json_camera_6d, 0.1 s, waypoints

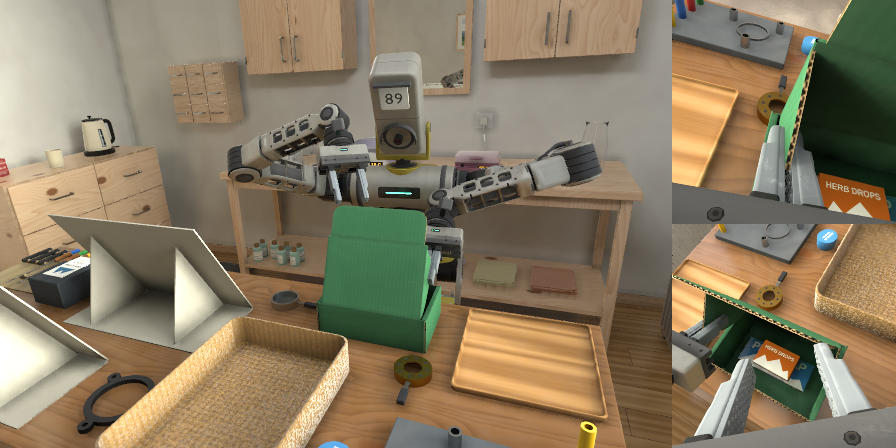R 34 -59 969, 19 89 -41, -97 9 -24, 50. L 187 108 911, -30 73 -61, -93 -8 36, 2. Base. Camera 559, -6 -94 -35
{"right": {"position": [0.034, -0.059, 0.969], "rotation": [0.174, -0.442, -0.880, -0.966, 0.095, -0.239], "gripper": 0.050}, "left": {"position": [0.187, 0.108, 0.911], "rotation": [-0.211, -0.676, -0.706, -0.930, -0.084, 0.358], "gripper": 0.002}, "base": [0.000, 0.000, 0.000]}

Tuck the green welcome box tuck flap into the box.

{"right": {"position": [0.038, -0.061, 0.939], "rotation": [0.292, -0.416, -0.861, -0.913, 0.146, -0.380], "gripper": 0.050}, "left": {"position": [0.187, 0.108, 0.911], "rotation": [-0.211, -0.672, -0.710, -0.931, -0.082, 0.355], "gripper": 0.000}, "base": [0.000, 0.000, 0.000]}
